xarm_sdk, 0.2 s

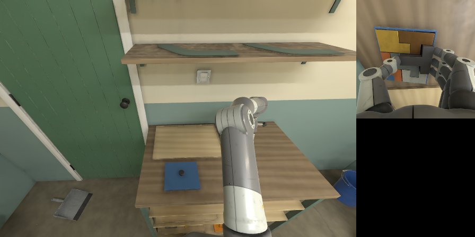R 729 -164 47, 8 -1 -100, -100 4 -8, 77, tips 0 -51 176, 30 49 178, 0 50 178, -30 50 178. Base. Camera 26 169 735, 77 11 -63, 14 -99 0
arm.set_servo_cartesian([729.0, -164.2, 46.6, -175.7, -0.5, -92.3])
arm.set_gripper_position(428)
arm.move_thumb(0.0, -50.5, 175.8)
arm.move_index(30.3, 49.4, 178.0)
arm.move_middle(0.0, 49.5, 178.0)
arm.move_ring(-30.3, 49.6, 178.0)
base.move(0.0, 0.0, 0.0)

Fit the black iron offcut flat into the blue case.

arm.set_servo_cartesian([729.3, -164.3, 45.7, -175.7, -0.5, -92.6])
arm.set_gripper_position(345)
arm.move_thumb(0.0, -20.9, 169.7)
arm.move_index(30.3, 29.8, 175.8)
arm.move_middle(0.0, 32.7, 176.0)
arm.move_ring(-30.3, 34.7, 176.7)
